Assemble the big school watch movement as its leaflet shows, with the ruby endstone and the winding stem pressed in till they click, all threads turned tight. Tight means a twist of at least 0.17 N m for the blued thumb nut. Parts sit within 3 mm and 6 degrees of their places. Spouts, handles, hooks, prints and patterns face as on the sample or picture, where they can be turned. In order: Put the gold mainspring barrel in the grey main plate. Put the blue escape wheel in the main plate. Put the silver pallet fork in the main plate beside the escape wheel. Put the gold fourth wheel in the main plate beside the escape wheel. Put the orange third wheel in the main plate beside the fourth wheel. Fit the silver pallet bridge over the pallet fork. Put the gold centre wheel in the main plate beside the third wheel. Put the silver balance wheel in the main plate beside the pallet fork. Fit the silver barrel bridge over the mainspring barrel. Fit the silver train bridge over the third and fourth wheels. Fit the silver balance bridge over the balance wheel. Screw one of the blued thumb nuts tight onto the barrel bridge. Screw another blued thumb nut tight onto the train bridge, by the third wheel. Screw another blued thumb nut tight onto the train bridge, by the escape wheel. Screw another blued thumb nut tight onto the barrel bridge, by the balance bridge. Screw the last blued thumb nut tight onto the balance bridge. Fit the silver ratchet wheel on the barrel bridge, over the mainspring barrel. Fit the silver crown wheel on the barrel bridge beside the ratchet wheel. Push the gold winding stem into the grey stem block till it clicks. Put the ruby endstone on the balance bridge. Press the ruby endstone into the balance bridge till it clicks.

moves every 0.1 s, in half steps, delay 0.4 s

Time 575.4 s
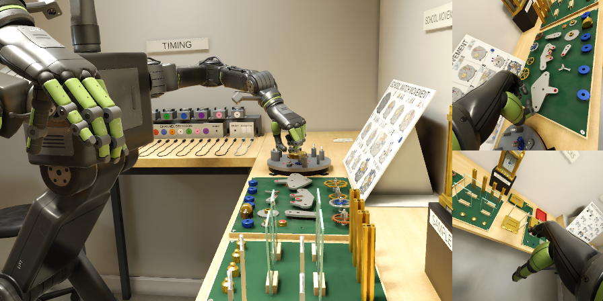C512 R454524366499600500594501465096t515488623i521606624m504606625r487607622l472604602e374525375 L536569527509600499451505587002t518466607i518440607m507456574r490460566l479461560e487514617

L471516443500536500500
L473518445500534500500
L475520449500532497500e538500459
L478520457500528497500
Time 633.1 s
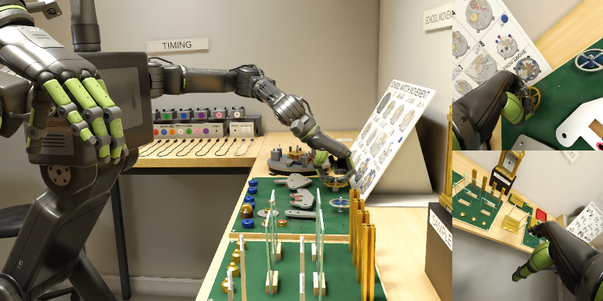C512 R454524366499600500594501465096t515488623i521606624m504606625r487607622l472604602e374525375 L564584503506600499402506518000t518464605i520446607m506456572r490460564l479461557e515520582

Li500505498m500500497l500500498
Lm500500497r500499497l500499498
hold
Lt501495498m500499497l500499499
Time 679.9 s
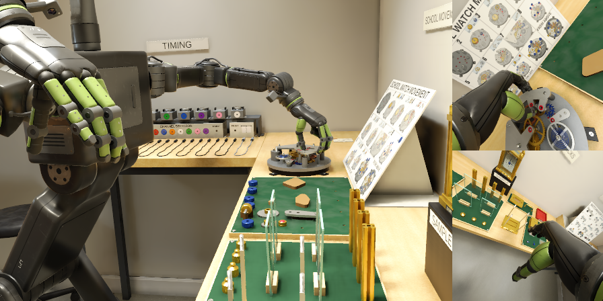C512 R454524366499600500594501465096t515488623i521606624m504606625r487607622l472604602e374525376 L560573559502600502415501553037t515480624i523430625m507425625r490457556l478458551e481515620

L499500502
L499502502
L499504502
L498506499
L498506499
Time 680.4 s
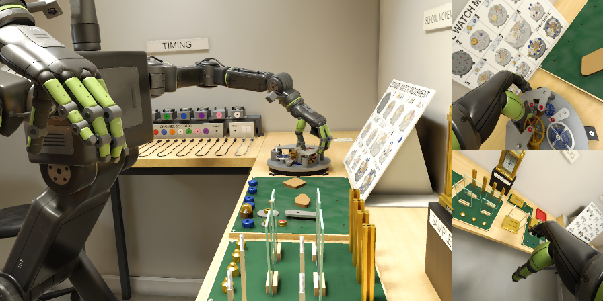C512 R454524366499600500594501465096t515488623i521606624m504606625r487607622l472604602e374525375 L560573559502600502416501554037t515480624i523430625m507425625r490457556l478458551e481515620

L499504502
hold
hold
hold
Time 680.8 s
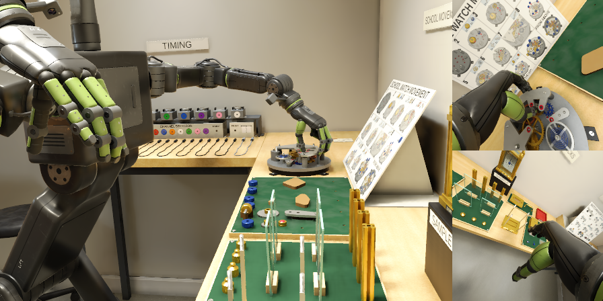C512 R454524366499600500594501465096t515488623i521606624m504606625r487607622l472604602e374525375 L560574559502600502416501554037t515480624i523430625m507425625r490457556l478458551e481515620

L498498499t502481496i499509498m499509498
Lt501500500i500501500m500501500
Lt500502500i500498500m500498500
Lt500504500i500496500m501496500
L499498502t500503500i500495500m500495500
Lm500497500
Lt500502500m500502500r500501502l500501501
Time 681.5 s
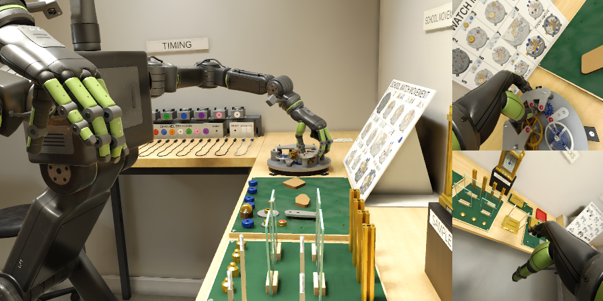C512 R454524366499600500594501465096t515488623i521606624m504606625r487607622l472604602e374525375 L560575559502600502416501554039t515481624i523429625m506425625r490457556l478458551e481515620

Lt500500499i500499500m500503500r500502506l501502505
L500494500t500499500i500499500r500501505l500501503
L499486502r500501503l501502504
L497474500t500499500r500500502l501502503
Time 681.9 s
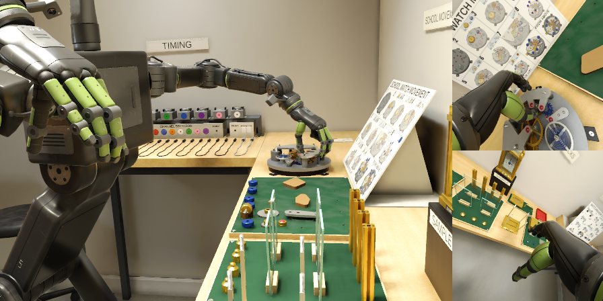C512 R454524366499600500594501465096t515488623i521606624m504606625r487607622l472604602e374525375 L560575559502600502416501554048t515485625i524424625m507420625r490457556l478458551e481515620

L497464500t500499500r500500502
L499464502r500500502l500500502
L499470502r500500502
L500482500r500500502l500500501
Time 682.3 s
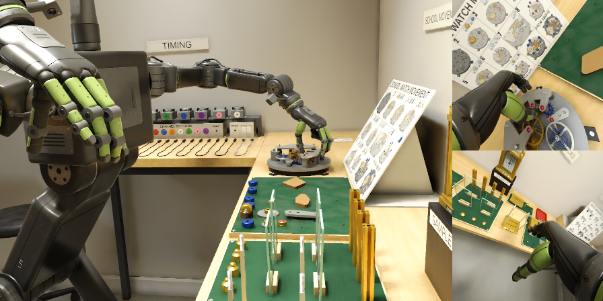C512 R454524366499600500594501465096t515488623i521606624m504606625r487607622l472604602e374525375 L560573559503600502416501554047t515485624i524423625m507423625r490459561l478461556e481515620

Lr500500502l500500501
hold
Lr500501501
hold
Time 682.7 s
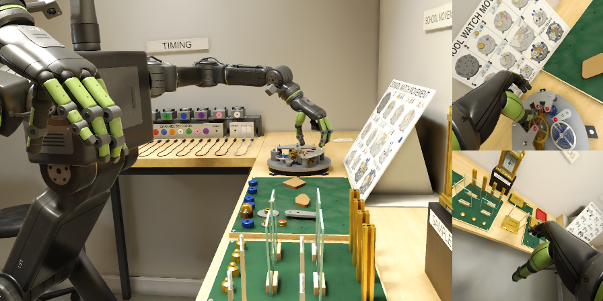C512 R454524366499600500594501465096t515488623i521606624m504606625r487607622l472604602e374525375 L560567559503600502416501554046t515484624i524423625m507423625r490459564l478461558e480514620

L496498492500496500500t500495500i500505500m500505500
L493498477497488500500
L489496466498484499500t500495500i500505500m500505500
L487496461500482500500t500499500i500501500m500501500
L486496450500476500500t500491499i500504500m499504499r500500499l501499499
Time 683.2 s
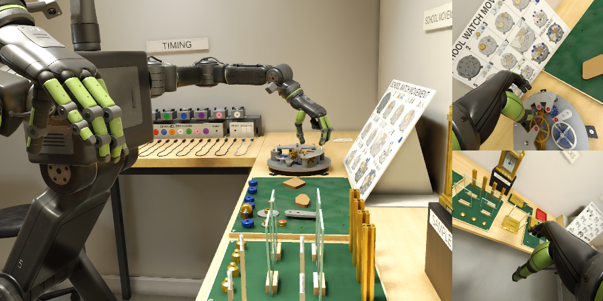C512 R454524366499600500594501465096t515488623i521606624m504606625r487607622l472604602e374525375 L560566559502600502416501554046t515484624i524423625m507423625r490460566l478461559e480514620

Re501500498 L482498436500470500500t500498500i500501500m500501500r500500501l501499500e544496471
L480498427500464500500t500492499i500505499m500505499r500500499
L479494424500462500500t500503500i500499500m500499500r500500501l500500501
L479496424499462502500
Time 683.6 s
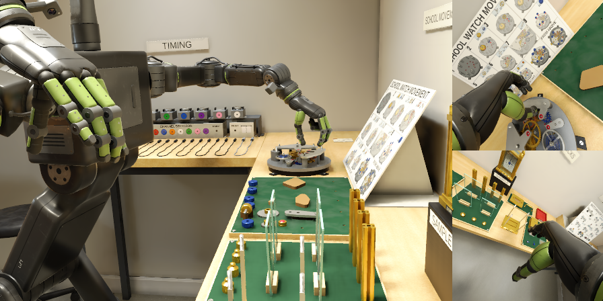C512 R454524366499600500594501465096t515488623i521606624m504606625r487607622l472604602e374525375 L558566551502600502409501542035t515479624i524428625m507428625r490460566l478461559e485515618

L479498424499462502500
L479500424498462499500
L478500426498462499500
L478500426500462500500
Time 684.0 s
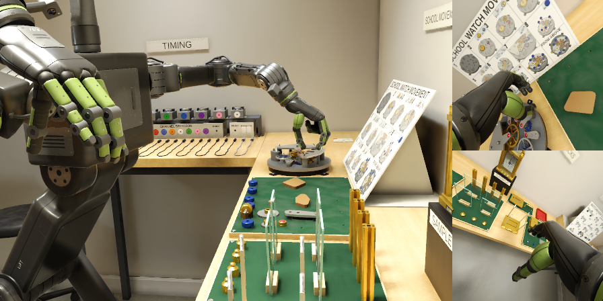C512 R454524366499600500594501465096t515488623i521606624m504606625r487607622l472604602e374525375 L554565535503600502401502517028t515474624i524431625m506431625r490460566l479461559e498514607

L478500426500462500500
L480502427500464500500e544500394
L478502426500464500500e536496395
L478504426498462499500e528486389
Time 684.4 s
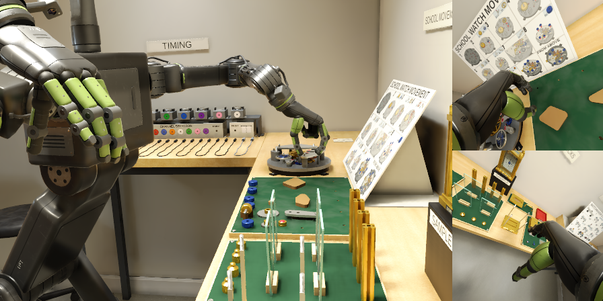C512 R454524366499600500594501465096t515488623i521606624m504606625r487607622l472604602e374525375 L550565520503600502400503492033t515477624i524430625m506429625r490460566l479461560e509514594

Re497500500 L480506427498462499500e518476389
L481506425497462500500e508468388
L480510427499462502500e499472386
L480508427500462500500e491484390
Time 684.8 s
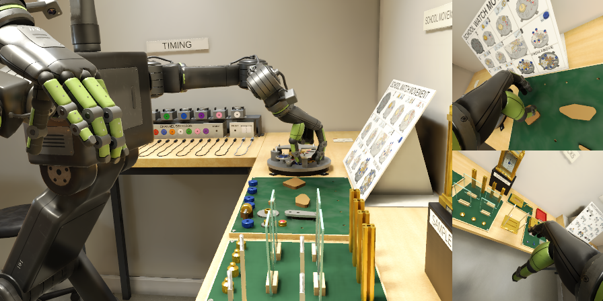C512 R454524366499600500594501465096t515488623i521606624m504606625r487607622l472604602e373524376 L545566501502600502408503461033t515477624i524430625m506429625r490460566l479461560e520514565

L480512427498462499500e486508393
L480514427498464499500e478522400
L480514427498464499500e471524399
L479516431500466500500e466528405
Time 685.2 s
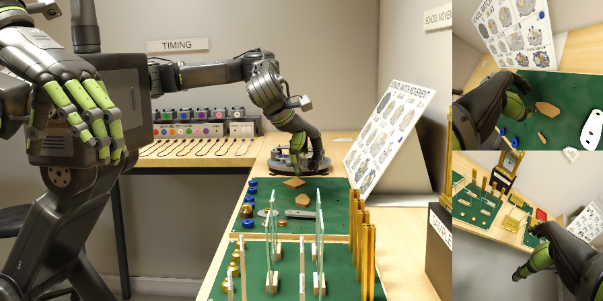C512 R454524366499600500594501465096t515488623i521606624m504606625r487607622l472604602e373524375 L541568485502600502423503437033t515477624i524430625m506429625r490460566l479461560e520508540

L480510435497468500500e461520409
L485522455497476500500e466520434
L492524478498488499500
L499518494
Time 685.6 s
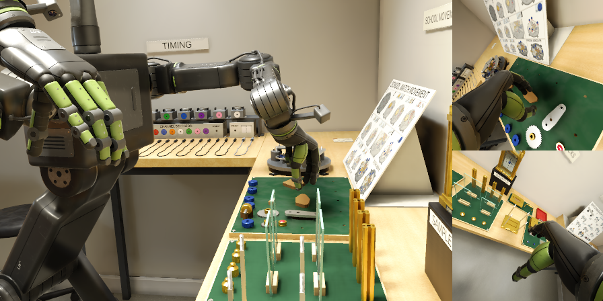C512 R454525366499600501594501465096t515488623i521606624m504606625r487607622l472604602e373525375 L537572470501600502441503420033t515477624i524430625m506429625r490460566l479461560e517512524

L500510503
hold
hold
hold
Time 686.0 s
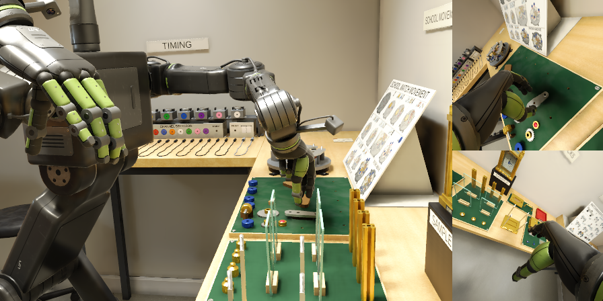C512 R454524365499600500594501465096t515488623i521606624m504606625r487607622l472604602e373524375 L534576459501600502456502410033t515477624i524430625m506429625r490460566l479461560e510516510

hold
hold
L501496506
hold
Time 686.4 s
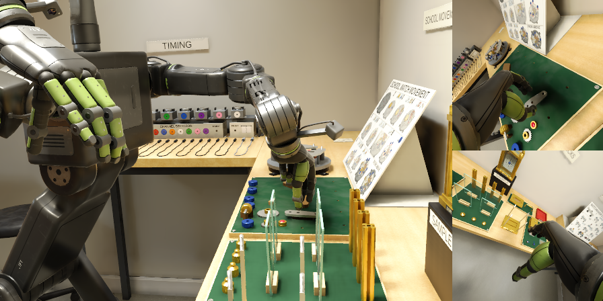C512 R454524366499600500594501465096t515488623i521606624m504606625r487607622l472604602e373524375 L534577459501600502456502410033t515477624i524430625m506429625r490460566l479461560e510517510

L499498504
hold
hold
L497514503
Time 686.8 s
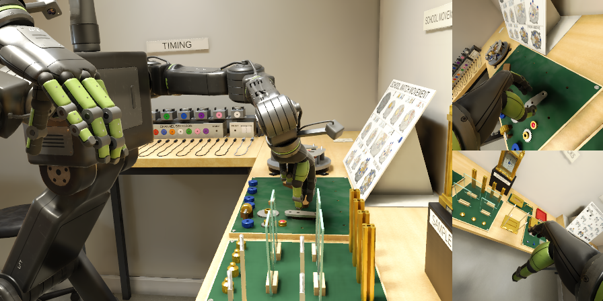C512 R454525366499600500594501465096t515488623i521606624m504606625r487607622l472604602e373524375 L534577459501600502456502410033t515477624i524430625m506429625r490460566l479461560e510517510

L496528502
L496530502
L497524503
L497512503
hold
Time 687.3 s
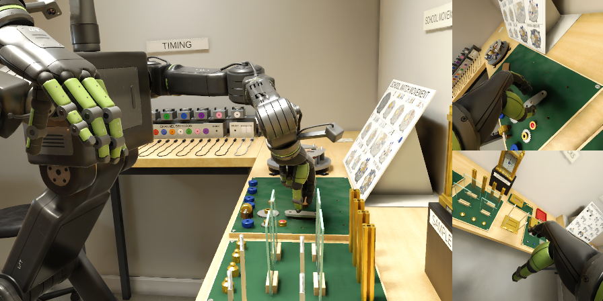C512 R454524366499600500594501465096t515488623i521606624m504606625r487607622l472604602e373524375 L534580460501600502456502410033t515477624i524430625m506429625r490460566l479461560e510518510

L499498502
hold
Lt500496500i500505500m500504500
hold
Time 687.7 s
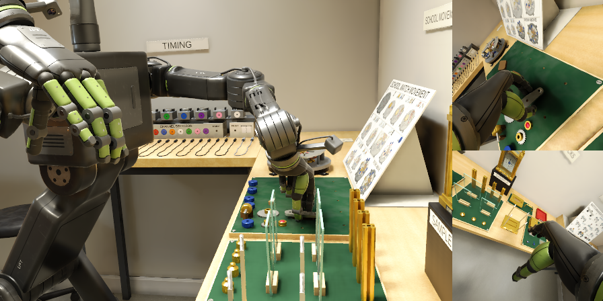C512 R454524366499600500594501465096t515488623i521606624m504606625r487607622l472604602e373524375 L533584459501600502456502410033t515477624i524430625m506429625r490460566l479461560e509521510

Li500505500m500504500
Lt500497500i500505500m500504500
Li500505500m500504500
Lt500497501i500505500m500504501
Lt500501500i500501499m500499500
Lt500492498i499504499m500502499r500500499l500500499
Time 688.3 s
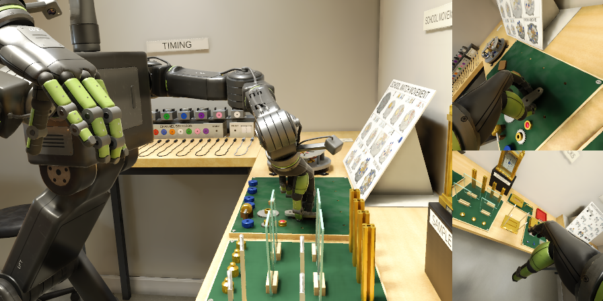C512 R454524366499600500594501465096t515488623i521606624m504606625r487607622l472604602e373524375 L533584459501600502456502410025t515474624i524435625m506434625r490460566l479461560e509521510

Lt501483495i499507498m500506497r500500497l501500497
Lt502477493i498511497m500510496
Li498511496r500500497
Lt503479493i498512496m499512496r500500497l501500498
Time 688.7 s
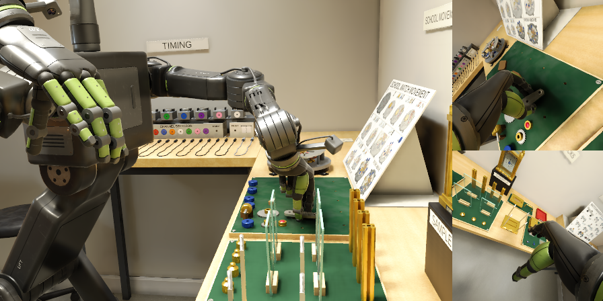C512 R454524366499600500594501465096t515488623i521606624m504606625r487607622l472604602e373524375 L533584459501600502456502410022t515474625i524438626m506436626r490460566l479461560e509521510

Ll501500498
L499492504t503478493m499511496r500500497l500500498
L499488504r500500497l500500498
L499482502
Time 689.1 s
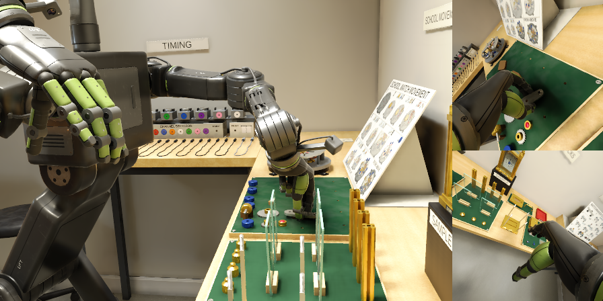C512 R454525366499600500594501465096t515488623i521606624m504606625r487607622l472604602e373524375 L533584459501600502456502410019t515471624i523438625m507436625r490460563l479461557e509521510

L499480502r500499497l500499498
L497480503
L499482504
L499488504r500499499l500499499
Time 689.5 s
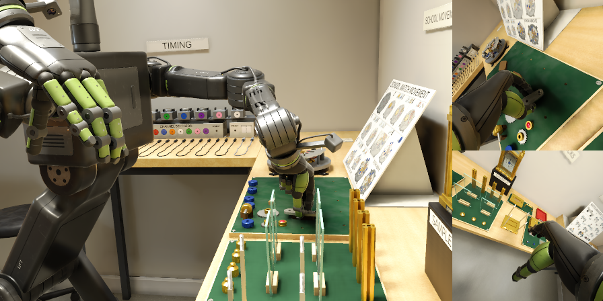C512 R454525366499600500594501465096t515488623i521606624m504606625r487607622l472604602e373524375 L534582459501600502456502410019t515471624i523438625m506437625r490460559l479461554e510520510

hold
hold
L498486512500502500500r499499499l500499499
L500472526500504500500e514476527
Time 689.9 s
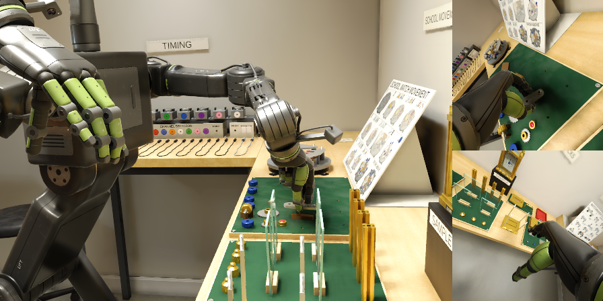C512 R454524366499600500594501465096t515488623i521606624m504606625r487607622l472604602e373524375 L533579459501600502456502410019t515472624i523438625m506437625r490459557l479459552e510519510

Re500498500 L500468557498510499500e530454555
L502470587498514499500r500498499e537434581
Re504508498 L500472605500518500500e531424595
L500466608500518500500e519418598
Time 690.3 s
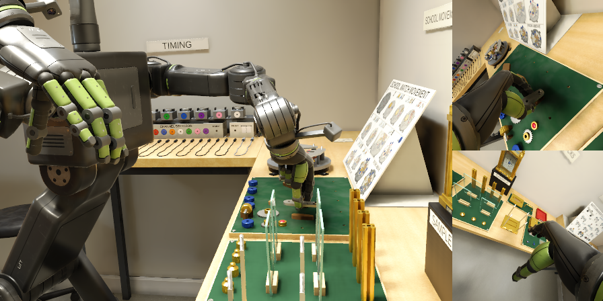C512 R454525365499600500594501465096t515488623i521606624m504606625r487607622l472604602e373524376 L533576462501600502454502411019t515472624i523438625m506437625r490458556l478458551e512516513

L500472608502518501500e506416595
L501470607500518503500e497424596
L501472607502518501500e494450603
L501478607500520500500e490472611
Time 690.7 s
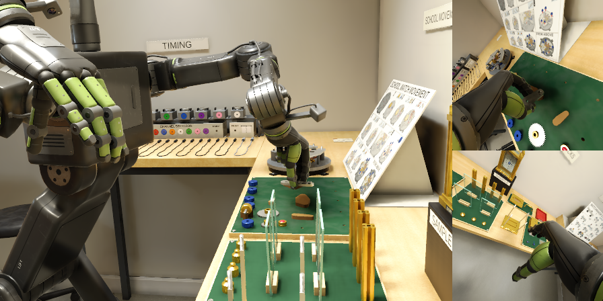C512 R454524366499600500594501465096t515488623i521606624m504606625r487607622l472604602e374524375 L534571479503600501445502417019t515471624i523438625m506437625r490457556l478458551e517505528

L501482609500520500500e484482618
L501484609500518500500e476494622
L501488609502518501500e468512626
L501490609502520501500e455520628
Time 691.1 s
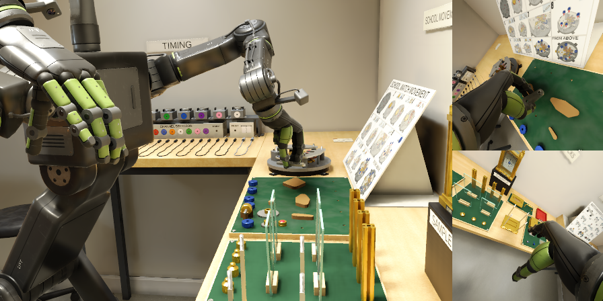C512 R454525366499600500594501465096t515488623i521606624m504606625r487607622l472604602e374525375 L535566502502600501433502425019t515471624i523438625m506437625r490457555l478458551e518490551

L503494608500520500500e442524628
L500498608500520500500
L500502608500520500500e415562627
L500504608500520500500e400582620
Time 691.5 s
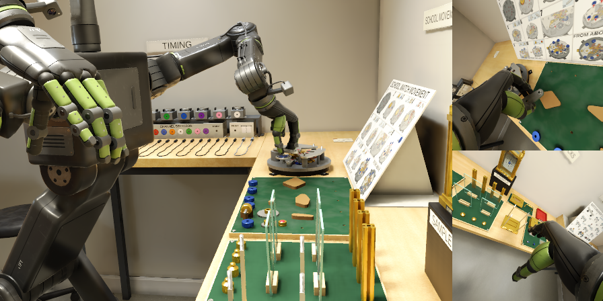C512 R454525366499600500594501465096t515488623i521606624m504606625r487607622l472604602e374525375 L535563526502600501423502436019t515471624i523438625m506437625r490457555l478458551e512489578

L501504609501518498500e389592605
L501506607501518498500
L501514594501516498500
L502524571500514500500
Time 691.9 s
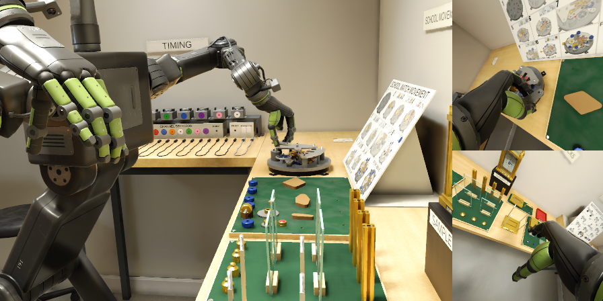C512 R454524366499600500594501465096t515488623i521606624m504606625r487607622l472604602e374525375 L536563552502600500413501450019t515471624i523438625m506437625r490457555l478458551e491502612

L500528538
L500526513
L502516501
L501506498
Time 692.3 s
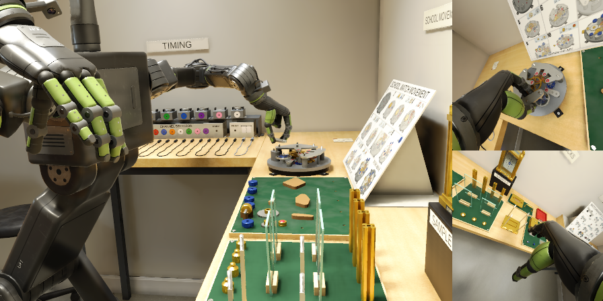C512 R453524366499600500594501465096t515488623i521606624m504606625r487607622l472604602e374525375 L536565570502600500409502460019t515471624i523438625m506437625r490457555l478458551e473515624

hold
hold
L499498502
hold
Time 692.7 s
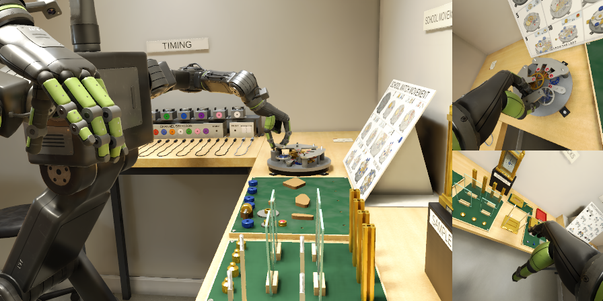C512 R454524366499600500594501465096t515488623i521606624m504606625r487607622l472604602e374525375 L536570573502600500408502462019t515471624i523438625m506437625r490457555l478458551e467519626

L500498500501500498500
L502500501
L500504503
L500504503
L500504500
L500504500
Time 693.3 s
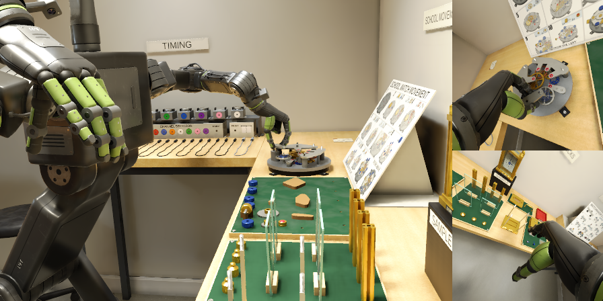C512 R454524366499600500594501465096t515488623i521606624m504606625r487607622l472604602e374525375 L536570573503600501408503462019t515471624i523438625m506437625r490457555l478458551e467519626

L500504500
hold
hold
hold
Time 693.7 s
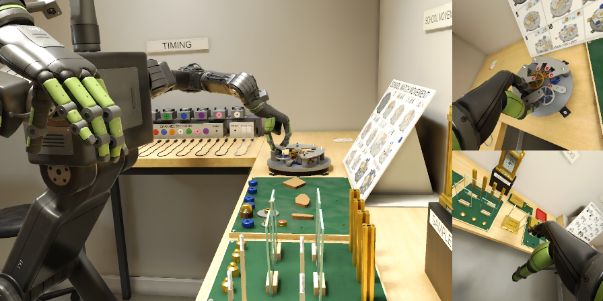C512 R453524366499600500594501465096t515488623i521606624m504606625r487607622l472604602e374525375 L536571573503600501408503462019t515471624i523438625m506437625r490457555l478458551e467519626

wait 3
L501500498
hold
L500498500t501478493i499511497
hold
hold
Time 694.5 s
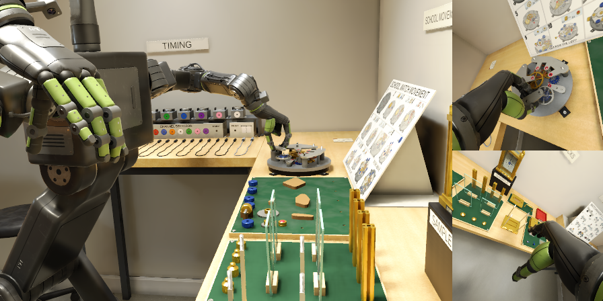C512 R454524366499600500594501465096t515488623i521606624m504606625r487607622l472604602e374525375 L536572573503600501408503462019t515471624i523438625m506437625r490457555l478458551e467518626

L500502500
L500504500
L500508500
L499508502
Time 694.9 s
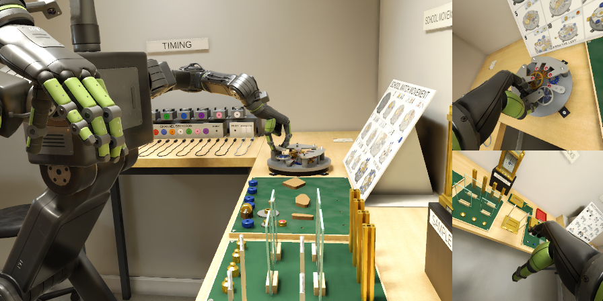C512 R454524366499600500594501465096t515488623i521606624m504606625r487607622l472604602e374525375 L537572573503600501408503462019t515472624i524439626m506437625r490457555l478458551e467518626

L499508502
L500508500
hold
Lt503477492
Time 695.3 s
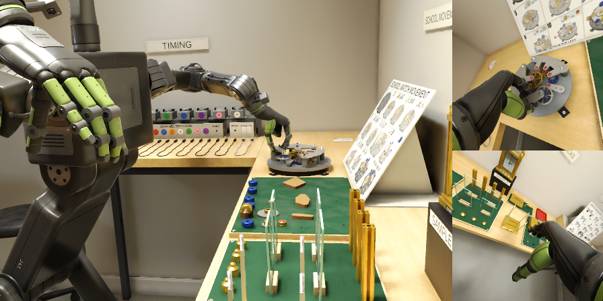C512 R453524366499600500594501465096t515488623i521606624m504606625r487607622l472604602e374525375 L537573573503600501408503462019t515472624i524439626m506437625r490457555l478458551e467518626

hold
hold
Lt501488497i499505498m500506498
Lt499500500i500501500m500501500
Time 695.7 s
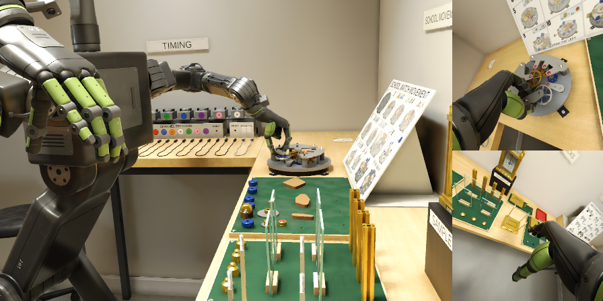C512 R453524366499600500594501465096t515488623i521606624m504606625r487607622l472604602e374525375 L536574573503600501408503462019t515472624i524439626m506437625r490457555l478458551e467518626

Lt500502500i500498500m500498500
Lt500504500i500496500m500496500
Lt500504500i500491500m500494500r500501502l500501501
Li499493500r500504504l501503503
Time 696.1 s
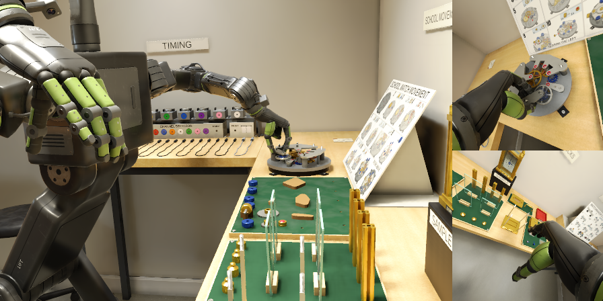C512 R453524366499600500594501465096t515488623i521606624m504606625r487607622l472604602e374525375 L536574573503600501408503462019t515472624i524438626m506437625r490457555l478458551e467518626

L499500502t501500500i499496500m500498500r500501505l500501504
Lr500501503l500501503
L500494500r500500506l501501505
L500486500t500499500i500501500
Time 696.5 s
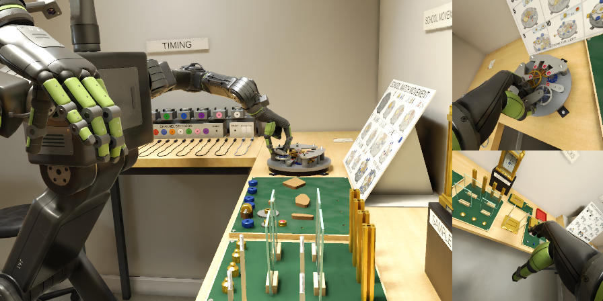C512 R453524366499600500594501465096t515488623i521606624m504606625r487607622l472604602e374525375 L537574573503600501408503462027t515476624i525434626m506433626r490457556l478458551e467518626

L500476500r500501504l501500504
L499464502r500500502l500500502
L500462500
L500472500
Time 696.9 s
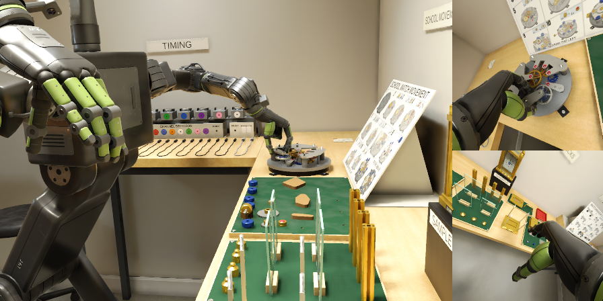C512 R453524366499600500594501465096t515488623i521606624m504606625r487607622l472604602e374525375 L537574573503600501408503462031t515476624i524430626m506431626r490459563l478461557e467518626

L500484500
hold
L500498500
hold
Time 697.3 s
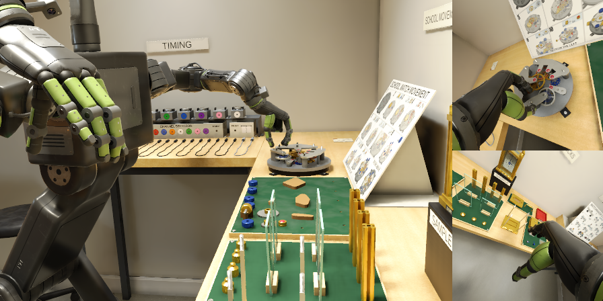C512 R453524366499600500594501465096t515488623i521606624m504606625r487607622l472604602e374525375 L536568573503600501408503461030t515476624i524431626m506431626r490460566l479461559e467518626

hold
L498498480500496500500
L496498458500494500500
L491498431502492501500
L488498410502490501500
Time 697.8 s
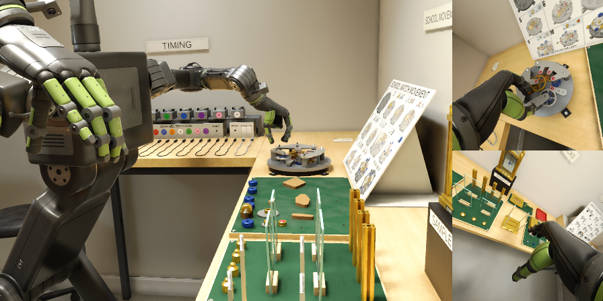C512 R453524366499600500594501465096t515488623i521606624m504606625r487607622l472604602e374525375 L536566573503600501408503461030t515476624i524431626m506431626r490460566l478461560e467518626

L483498397499488502500e612442426
L478500394499486502500e610442412
L474502396500486500500e605452392
L468506397499486502500e594466388
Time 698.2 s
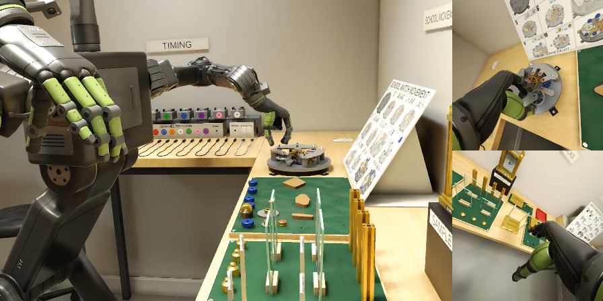C512 R453524366499600500594501465096t515488623i521606624m504606625r487607622l472604602e374525375 L535565559503600501410503456030t515476624i524431626m506431626r490460566l478461560e482511619

L460510400499488502500e581482378
L453514405499488502500e568492375
L447520410499488502500e555496375
L441522414497488500500e540488368
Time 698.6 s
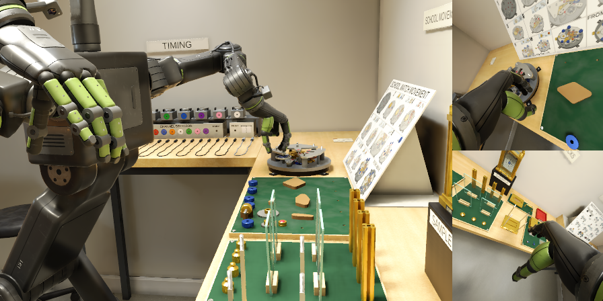C512 R454524366499600500594501465096t515488623i521606624m504606625r487607622l472604602e374525375 L529566536502600501415502447030t515476624i524431626m506431626r490460566l478461560e505500597

L442524425499490502500e525492374
L451524437499490502500e514496393
L471526463e504496426
L487526487e500498462
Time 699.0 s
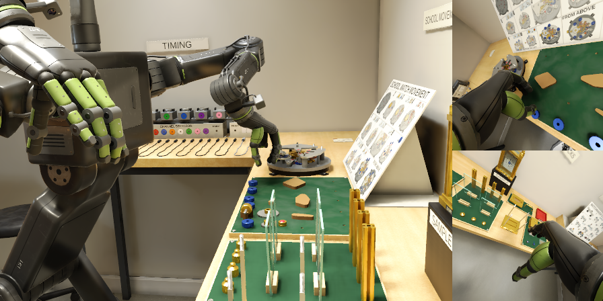C512 R454525366499600500594501465096t515488623i521606624m504606625r487607622l472604602e374525375 L519570518501600500419501441030t515476624i524431626m506431626r490460566l478461560e516499576

L497514500e500502487
L500504503
hold
hold
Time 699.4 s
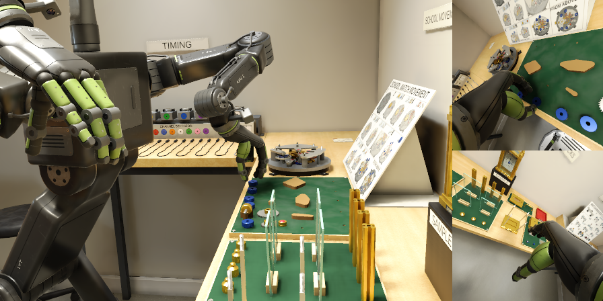C512 R454525365499600500594501465096t515488623i521606624m504606625r487607622l472604602e374525375 L511576506501600500423501436030t515476624i524431626m506431626r490460566l478461560e520498553

L497512503
L498526506
L499530504
L500524503
